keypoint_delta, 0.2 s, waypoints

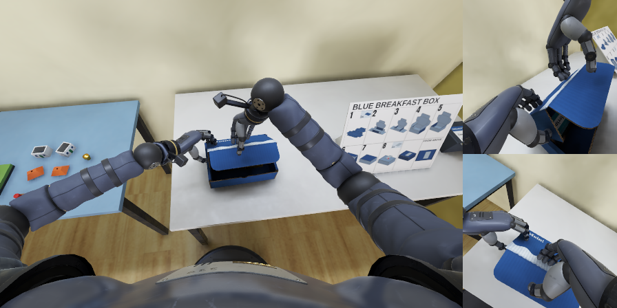R 18 513 348, -14 89 -42, -18 40 90, 50, tips 15 15 124, 21 79 125, 4 80 126, -13 80 122, -27 82 109. L -78 585 373, 50 86 7, -37 29 -88, 54, tips 15 -13 124, 21 -81 125, 4 -83 125, -12 -83 122, -27 -84 109. Base. Head 0 58. Camera 726, 0 85 53, 100 0 0

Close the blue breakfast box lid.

R500505495502501497498504517t500494500i500505500m500505500r500505500l500502500 L501509493512491532488509474t502474495i500514499m500508499r500502500l500501500 B500500500
